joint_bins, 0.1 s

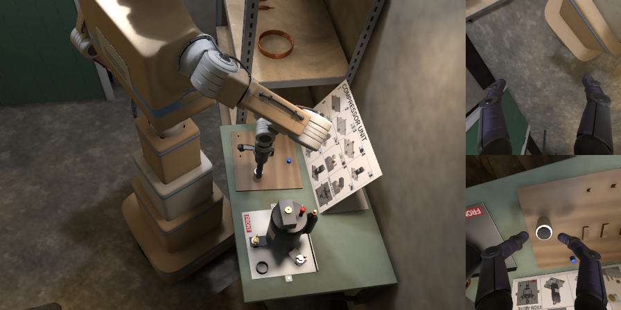R joints 55 47 -116 105 -42 -35 92, 203 -310 890, 0 0 -100, 69 72 0, 49, tips 0 -33 146, 0 33 147. L joints -31 4 8 66 -5 -31 45, 40 356 727, 7 6 -100, -69 -72 -9, 126, tips 0 74 146, 0 -73 147. Torso joints 744. Base. Camera -378 -858 2181, 35 42 -84, 81 -59 4

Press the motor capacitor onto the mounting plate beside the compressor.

125 126 128 122 132 129 124 100 128 128 128 128 128 128 128 128 128 128 128 128 128 255 128 128 128 128 128 128 128 128 128 128
